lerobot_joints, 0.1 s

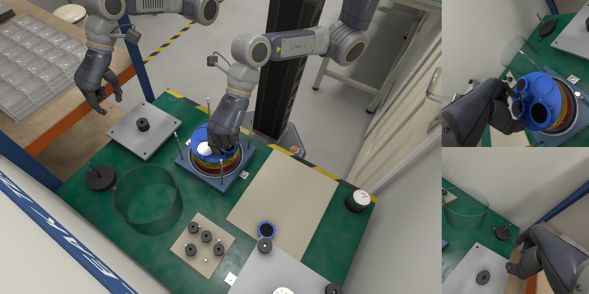R joints -7 22 15 89 3 -75 -6, 560 -205 173, 0 9 -100, 100 -1 0, 22, tips 15 21 124, 15 72 126, 6 43 74, -10 41 66, -22 39 59. L joints 4 6 -34 97 -21 -71 20, 462 93 114, 3 21 -98, -99 12 0, 35, tips 15 -13 124, 15 -81 126, 6 -44 68, -10 -42 61, -21 -40 55. Torso joints 719. Base. Camera 783 305 691, -44 -32 -84, -56 83 -2
{"right_j1.pos": -7.4, "right_j2.pos": 22.2, "right_j3.pos": 15.1, "right_j4.pos": 89.3, "right_j5.pos": 3.1, "right_j6.pos": -74.6, "right_j7.pos": -6.1, "right_grip.pos": 23, "right_thumb_x.pos": 14.9, "right_thumb_y.pos": 20.8, "right_thumb_z.pos": 124.4, "right_index_x.pos": 14.8, "right_index_y.pos": 72.4, "right_index_z.pos": 125.7, "right_middle_x.pos": 6.2, "right_middle_y.pos": 43.2, "right_middle_z.pos": 73.8, "right_ring_x.pos": -9.8, "right_ring_y.pos": 40.5, "right_ring_z.pos": 65.7, "right_little_x.pos": -21.6, "right_little_y.pos": 38.8, "right_little_z.pos": 59.1, "left_j1.pos": 4.4, "left_j2.pos": 5.6, "left_j3.pos": -33.5, "left_j4.pos": 97.1, "left_j5.pos": -21.1, "left_j6.pos": -71.2, "left_j7.pos": 20.4, "left_grip.pos": 37, "left_thumb_x.pos": 14.5, "left_thumb_y.pos": -12.5, "left_thumb_z.pos": 124.5, "left_index_x.pos": 14.8, "left_index_y.pos": -81.2, "left_index_z.pos": 125.8, "left_middle_x.pos": 6.4, "left_middle_y.pos": -44.1, "left_middle_z.pos": 68.2, "left_ring_x.pos": -10.1, "left_ring_y.pos": -41.8, "left_ring_z.pos": 61.0, "left_little_x.pos": -21.3, "left_little_y.pos": -40.5, "left_little_z.pos": 55.0, "t1.pos": 719.2, "forward.pos": 0.0, "left.pos": 0.0, "turn_left.pos": 0.0}

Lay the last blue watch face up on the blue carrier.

{"right_j1.pos": -7.4, "right_j2.pos": 22.2, "right_j3.pos": 15.1, "right_j4.pos": 89.3, "right_j5.pos": 3.1, "right_j6.pos": -74.6, "right_j7.pos": -6.1, "right_grip.pos": 23, "right_thumb_x.pos": 15.0, "right_thumb_y.pos": 20.3, "right_thumb_z.pos": 124.3, "right_index_x.pos": 14.7, "right_index_y.pos": 72.0, "right_index_z.pos": 125.7, "right_middle_x.pos": 6.3, "right_middle_y.pos": 43.2, "right_middle_z.pos": 74.0, "right_ring_x.pos": -9.8, "right_ring_y.pos": 40.4, "right_ring_z.pos": 65.7, "right_little_x.pos": -21.1, "right_little_y.pos": 38.8, "right_little_z.pos": 58.8, "left_j1.pos": 4.4, "left_j2.pos": 5.6, "left_j3.pos": -33.5, "left_j4.pos": 97.1, "left_j5.pos": -21.1, "left_j6.pos": -71.2, "left_j7.pos": 20.4, "left_grip.pos": 37, "left_thumb_x.pos": 14.7, "left_thumb_y.pos": -12.4, "left_thumb_z.pos": 124.5, "left_index_x.pos": 14.9, "left_index_y.pos": -80.7, "left_index_z.pos": 125.8, "left_middle_x.pos": 6.5, "left_middle_y.pos": -43.6, "left_middle_z.pos": 73.6, "left_ring_x.pos": -10.1, "left_ring_y.pos": -39.5, "left_ring_z.pos": 64.6, "left_little_x.pos": -20.4, "left_little_y.pos": -38.7, "left_little_z.pos": 57.7, "t1.pos": 719.3, "forward.pos": 0.0, "left.pos": 0.0, "turn_left.pos": 0.0}
